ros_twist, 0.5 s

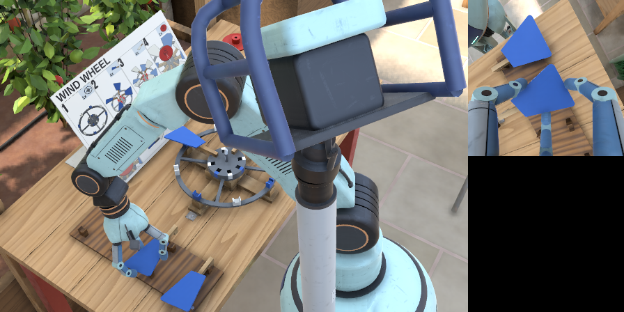R 343 201 86, -34 2 -94, 82 50 -28, 69, tips 0 -42 146, 36 21 146, -38 22 147. Base. Camera -193 621 1157, 37 -54 -75, -84 -55 -2

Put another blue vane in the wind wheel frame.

twist: {linear: {x: 0.019, y: -0.208, z: 0.042}, angular: {x: 0.00, y: 0.01, z: 0.00}}
gripper: {position: 0.055}
thumb: {thumb_x: 0.000, thumb_y: 0.000, thumb_z: 0.000}
index: {index_x: 0.000, index_y: 0.000, index_z: 0.000}
middle: {middle_x: 0.000, middle_y: 0.000, middle_z: 0.000}
cmd_vel: {linear: {x: 0.000, y: 0.000}, angular: {z: 0.000}}
